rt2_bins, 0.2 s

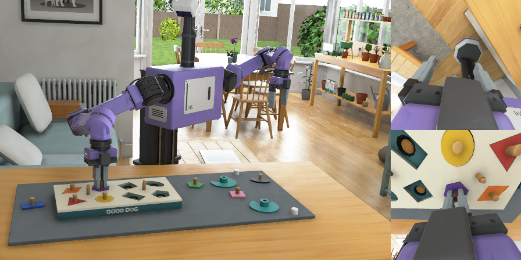R 256 -632 62, 0 -1 -100, -30 -95 1, 13. L 350 280 228, 0 0 -100, 0 -100 0, 94. Base. Camera 1431 -1553 658, -62 74 -26, 75 66 5

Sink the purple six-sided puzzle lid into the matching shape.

0 128 128 127 128 128 128 254 128 128 128 128 128 128 0 128 128 128
